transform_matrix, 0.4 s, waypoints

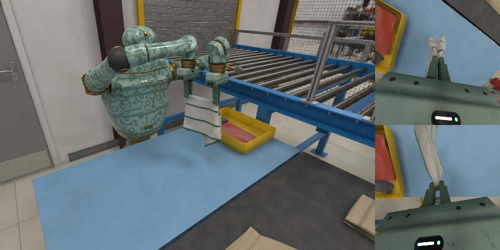R 446 62 329, 11 -6 -99, 26 -96 9, 12. L 588 100 334, 11 -4 -99, 27 -96 7, 4. Base. Camera 1167 -523 655, -69 56 -46, 62 78 3
right matrix: 0.959 0.261 0.115 0.446 0.269 -0.962 -0.058 0.062 0.095 0.086 -0.992 0.329; gripper: 0.012
left matrix: 0.957 0.268 0.111 0.588 0.274 -0.961 -0.040 0.100 0.096 0.069 -0.993 0.334; gripper: 0.004
base: 0.000 0.000 0.000

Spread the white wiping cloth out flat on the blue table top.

right matrix: 0.998 0.059 0.035 0.407 0.061 -0.996 -0.064 0.056 0.031 0.066 -0.997 0.228; gripper: 0.006
left matrix: 0.997 0.067 0.029 0.555 0.068 -0.996 -0.058 0.066 0.025 0.060 -0.998 0.232; gripper: 0.000
